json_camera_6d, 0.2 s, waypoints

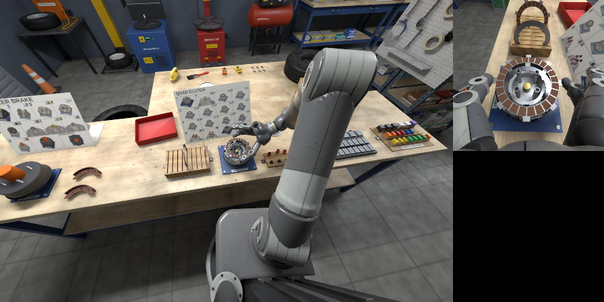R 65 -25 800, -81 44 39, -17 -81 57, 134, tips 0 -81 176, 30 111 168, 0 76 178, -30 111 168. Camera 746, 0 -58 -82
{"arm": {"position": [0.065, -0.025, 0.800], "rotation": [-0.565, -0.391, -0.726, -0.168, -0.808, 0.565], "gripper": 0.134, "thumb": [0.000, -0.081, 0.176], "index": [0.030, 0.111, 0.168], "middle": [0.000, 0.076, 0.178], "ring": [-0.030, 0.111, 0.168]}}

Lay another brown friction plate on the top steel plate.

{"arm": {"position": [0.064, -0.018, 0.808], "rotation": [-0.579, -0.392, -0.715, -0.168, -0.801, 0.575], "gripper": 0.120, "thumb": [0.000, -0.078, 0.177], "index": [0.030, 0.112, 0.167], "middle": [0.000, 0.071, 0.179], "ring": [-0.030, 0.110, 0.168]}}
